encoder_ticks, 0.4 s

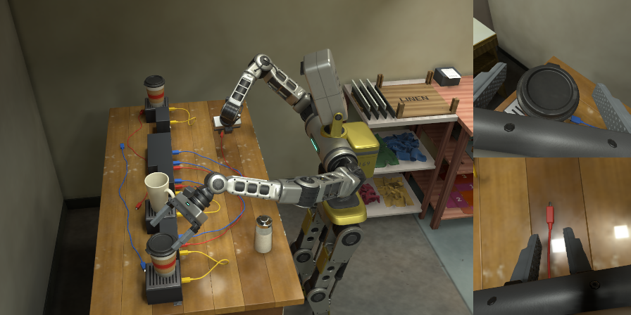R joints 132 30 -124 103 -77 104 144, 429 -251 1161, 3 -57 -82, -100 -6 0, 29. L joints 118 35 -109 40 -107 53 37, 715 470 1327, 78 40 -47, 46 -89 0, 109. Torso joints 474. Base. Camera 697 1521 2411, -14 -78 -61, -98 18 0
3548,2394,639,3217,1172,3226,3687,29,3392,2452,807,2501,826,2651,2471,109,474,0,0,2048

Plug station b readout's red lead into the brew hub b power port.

3542,2410,631,3229,1153,3215,3679,29,3375,2438,812,2467,834,2636,2455,109,474,0,0,2048
